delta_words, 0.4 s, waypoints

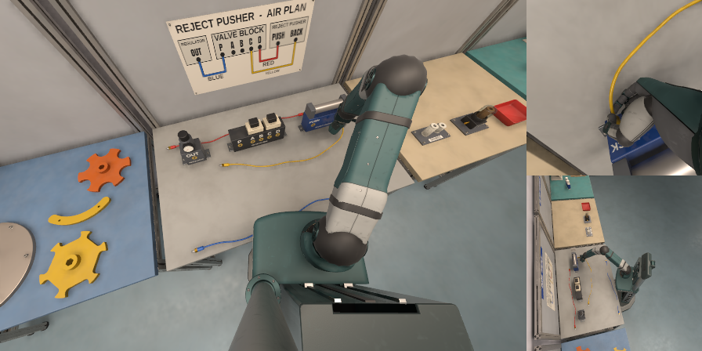R 392 730 642, 56 50 66, -53 83 -18, 0, tips 19 35 106, 20 52 108, 7 44 69. Base. Head 0 64. Camera 1628, 0 90 44, 100 0 0

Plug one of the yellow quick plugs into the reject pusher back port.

R left 2 away 12 tipaway 0t500510496i501492495m500500499 B500500499
